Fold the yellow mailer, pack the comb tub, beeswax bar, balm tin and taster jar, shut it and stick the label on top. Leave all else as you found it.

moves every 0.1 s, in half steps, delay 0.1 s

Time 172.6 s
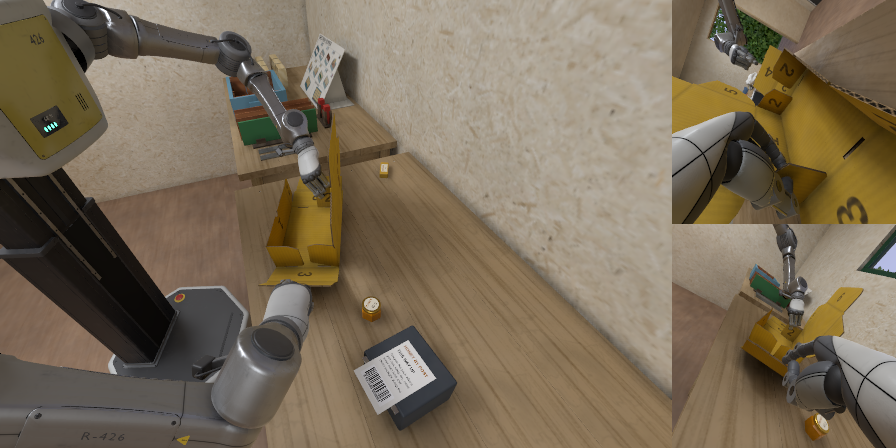C542 R473627320502597526508474596000t527586602i531618631m505544571r489540563e398546275 L483640439548587488499514599000t518462621i521448620m507451568r489454560e411559527

R500502481 Lt502476490
Lt502476490
R499498503 Lt502476490
Lt502476490
Rt498494507i499500501m500499502r500500501 Lt502476490
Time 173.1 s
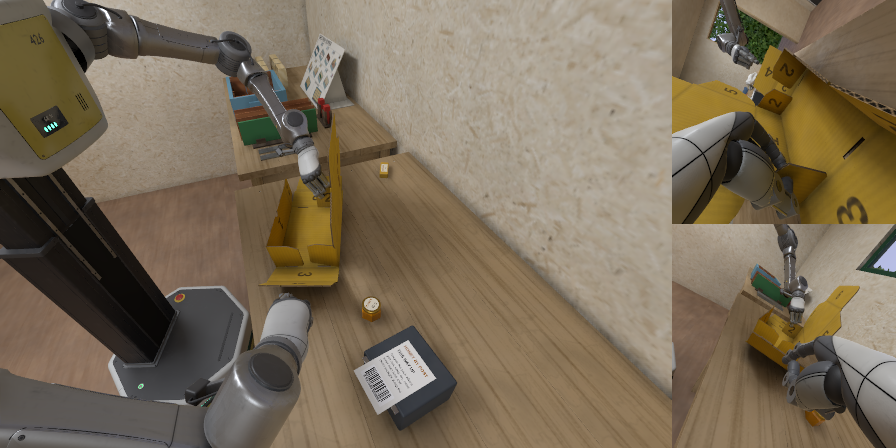C542 R473627318502597526507474596000t527586602i531618631m505544571r489540563e398546275 L483640439548587488499514599000t518462621i521448620m507451568r489454560e411559527

Rt494477521i497498502m500500522r500496511 Lt502476490
Rt487439533i495495502m500523552r499506544 Lt502476490
Rt486425525i495494502m501557558r498544564 Lt502476490
Rt489438509m501565537r499572550 Lt502476490
Rt494461497i499499501m501544511r500565519 Lt502476490
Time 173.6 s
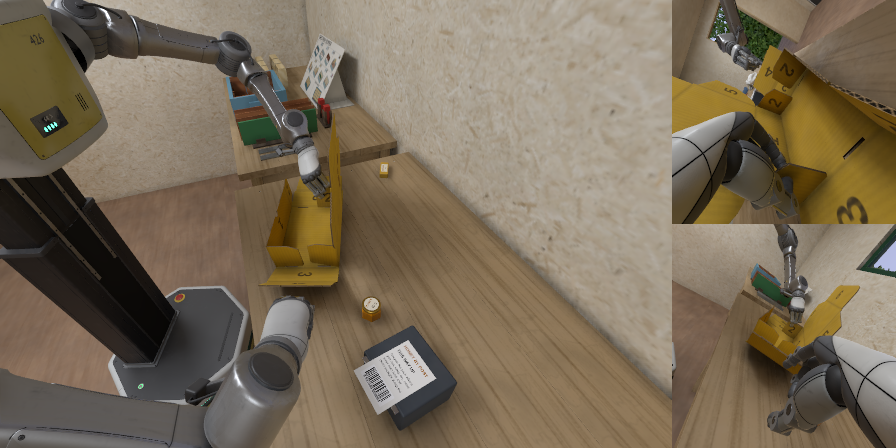C542 R473627318502597526508474596063t513518637i526613634m506582632r488564624e398546275 L483640439548587488499514599000t518463621i521448620m507451568r489454560e411559527

Rt497481496m500519501r501527501 Lt502476490
Rr501510499 Lt502476490
Rt500500499i500496501m500499500r501500500 L498516497t502476490
R499500505t501505501i500493501m500494500r500496500 L498514497t502476490
R497502511499500498500t501508500i500491500m500491499r500491500 L498510497t502476490
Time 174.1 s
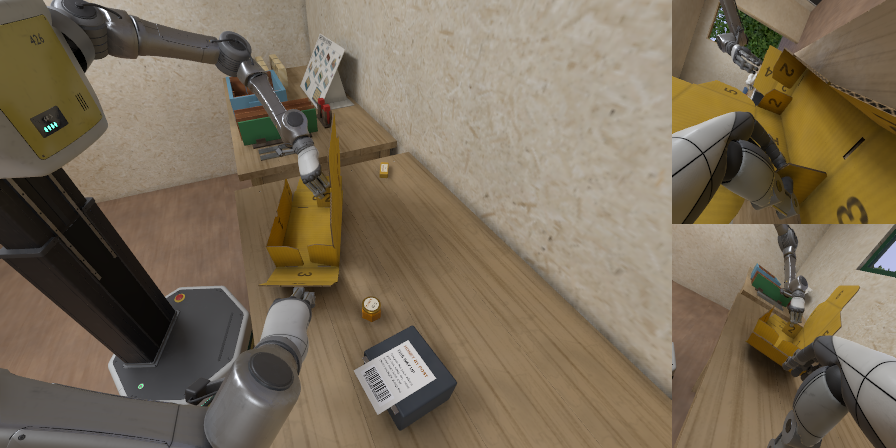C542 R473627318502597526508474596101t509493633i525610635m506610636r489610632e398546275 L483640439548587488499514599000t518463621i521448620m507451568r489454560e411559527

R496502512t502510500i500491499m500490499r500490500 Lt502476490
R496502512501498497500t502510500i500491500m500490500r500490500 Lt502476490
R496502512501498497500t502510500i500491500m500490500r500490500 Lt502476490
R495502515t502510500i500490500m500489500r500490500 Lt502476490
R495500515501500497500t502511500i500489500m500489500r500489500 Lt502476490
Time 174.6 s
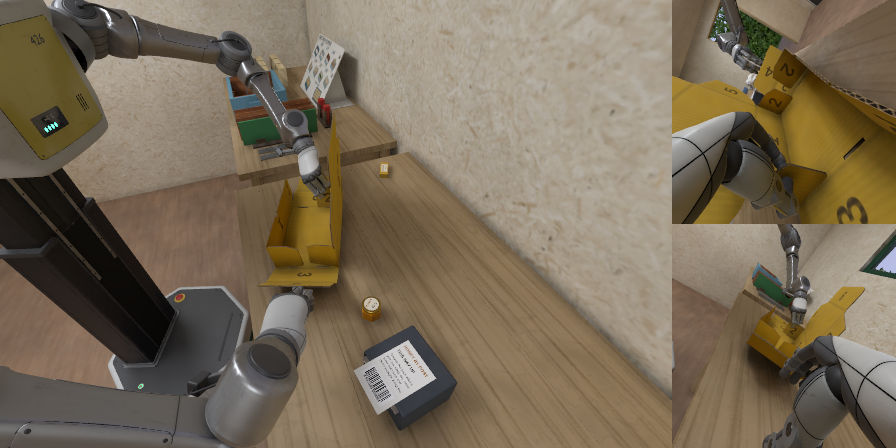C542 R472628321504597525506474596070t512508634i525594635m506594635r489594632e398546275 L483640439547587488499514599000t518462621i521448621m507451568r489454560e411559527

R496500512t502511500i500489500m500489500r500489500 Lt502476490
R496502512499500498500t502510500i500490500m500490500r500489500 Lt502476490
R496502512499500498500t501509500i500490500m500490500 Lt502476490
R496502512501500497500t501508500i500495500m500495500r500494499 Lt502476490
R497502514501500497500t500502500i500495500m500495500r500496500 Lt502476490
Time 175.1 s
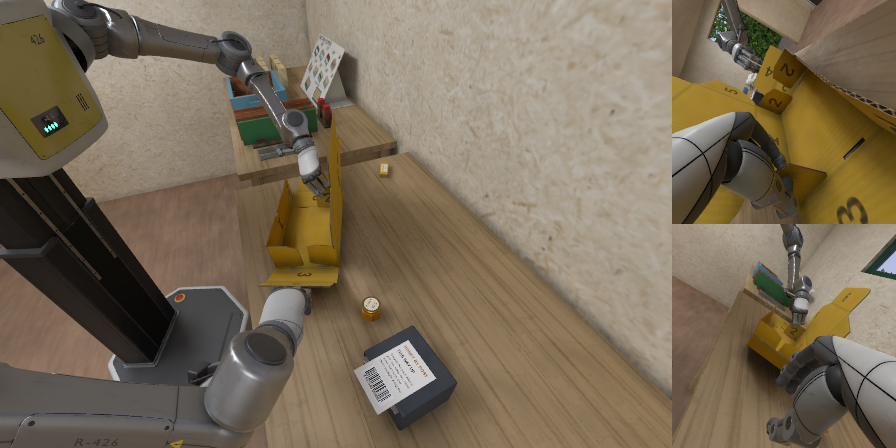C542 R471629325506597525505474596035t514525634i525577635m506576635r489577632e396546274 L483640439547587488499514599000t518462621i521448621m507451568r489454560e411559527

R497502514t500502500r500497500 Lt502476490
R496500512499500498500t500505499i500496499 Lt502476490
R494500513501500497500t500499500i500499500 Lt502476490
R496502512501500497500t499500500 Lt502476490
R497510511501500497500t500508498i499495499m500497499 Lt502476490
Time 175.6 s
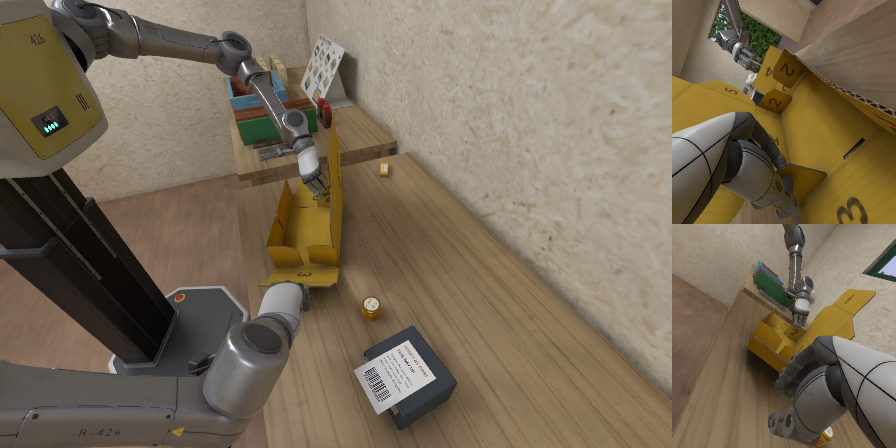C542 R470629328508596525505474596029t515527634i525573635m506573635r489574632e396546274 L483640439547587488499514599000t518462621i521448621m507451568r489454560e411559527

R497516511500500496500t500500501i500501500m501500500 Lt502476490
R499518510t500498501 Lt502476490
R500518512499500498500i500503501 Lt502476490
R500520512501500497500t500499500m500501500 Lt502476490
R497520511500502496500 Lt502476490
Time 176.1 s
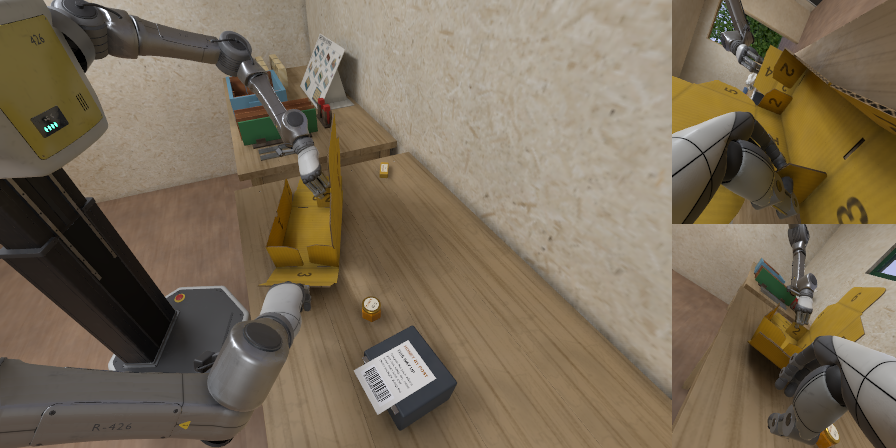C542 R470634331510596525504474597029t515528634i525574635m507573635r489574632e396549275 L483640439547587488499514599000t518462621i521448621m507451568r489454560e411559527

R499518510 Lt502476490
R499518510499500498500 Lt502476490
R499520510500500496500 Lt502476490
R497520511 Lt502476490
R497518511 Lt502476490
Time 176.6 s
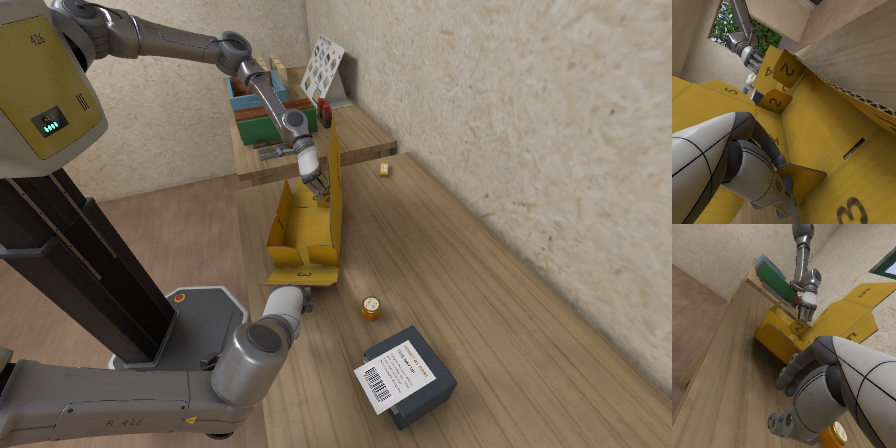C542 R470640333513596525504474597030t515528634i524574636m507574635r489574632e396553276 L483640439547587488499514599000t518462621i521448621m507451568r489454560e411559527

R500516512501502497500 Lt502476490
R500502531500502496500 Lt502476490
R500486551500502496500 Lt502476490
R502476562499502494500 Lt502476489
R500472563499500494500 Lt502476489
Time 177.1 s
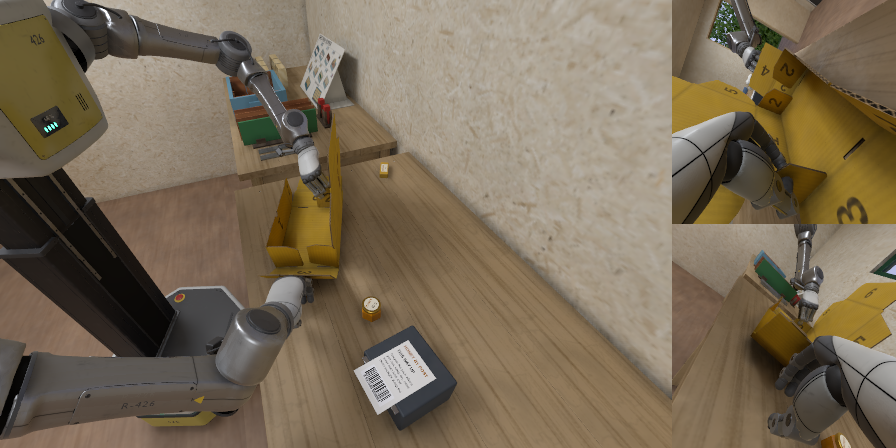C542 R471640342517595525505474597030t515528634i524574636m507574635r489574632e396555277 L483640439547587488499514599000t518462621i521448621m507451568r489454560e411559527

R501458567500502493500 Lt502476490
R501448576500502488500 Lt502476490
R500446577499502487500 Lt502476490
R499450573501504486500 Lt502476490
R500460566501504486500m499501501 Lt502476490
